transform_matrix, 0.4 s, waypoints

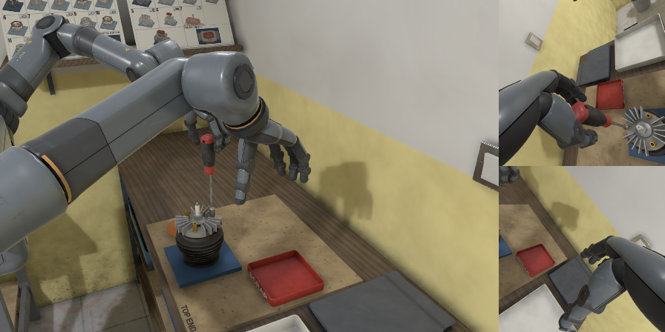R 513 -334 419, 0 1 -100, 94 35 1, 96, tips 17 -13 122, 29 106 123, 6 107 125, -18 107 121. L 546 19 359, 12 9 -99, -51 86 2, 52, tips 17 -12 124, 27 -81 125, 6 -81 125, -13 -40 67. Base. Camera 222 -862 738, 40 81 -43, 89 -45 -2
right matrix: -0.352 0.936 0.004 0.513 0.936 0.352 0.006 -0.334 0.004 0.006 -1.000 0.419; gripper: 0.096; thumb: 0.017 -0.013 0.122; index: 0.029 0.106 0.123; middle: 0.006 0.107 0.125; ring: -0.018 0.107 0.121
left matrix: -0.851 -0.512 0.115 0.546 -0.505 0.859 0.086 0.019 -0.143 0.015 -0.990 0.359; gripper: 0.052; thumb: 0.017 -0.012 0.124; index: 0.027 -0.081 0.125; middle: 0.006 -0.081 0.125; ring: -0.013 -0.040 0.067
base: 0.000 0.000 0.000

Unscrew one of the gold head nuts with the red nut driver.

right matrix: -0.352 0.936 0.006 0.515 0.936 0.352 0.000 -0.335 -0.003 0.006 -1.000 0.418; index: 0.029 0.106 0.124
left matrix: -0.959 -0.285 -0.004 0.549 -0.285 0.959 -0.002 0.018 0.004 -0.001 -1.000 0.358; gripper: 0.053; thumb: 0.017 -0.011 0.124
base: 0.000 0.000 -0.001
